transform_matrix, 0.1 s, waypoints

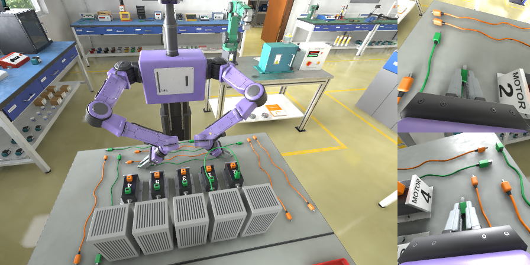R 376 -208 20, -1 -74 -67, -100 2 0, 15. L 377 258 19, 0 74 -67, 100 0 0, 15. Base. Camera 1016 -43 787, -73 15 -66, 18 98 2
right matrix: -0.012 -1.000 -0.010 0.376 -0.670 0.016 -0.742 -0.208 0.742 -0.002 -0.670 0.020; gripper: 0.015
left matrix: -0.004 1.000 0.001 0.377 0.667 0.002 0.745 0.258 0.745 0.004 -0.667 0.019; gripper: 0.015
base: 0.000 0.000 0.000

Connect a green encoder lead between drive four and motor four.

right matrix: -0.013 -1.000 -0.010 0.376 -0.678 0.016 -0.735 -0.208 0.735 -0.003 -0.678 0.037; gripper: 0.000
left matrix: -0.005 1.000 0.001 0.378 0.676 0.003 0.737 0.257 0.737 0.005 -0.676 0.040; gripper: 0.000
base: 0.000 0.000 0.001
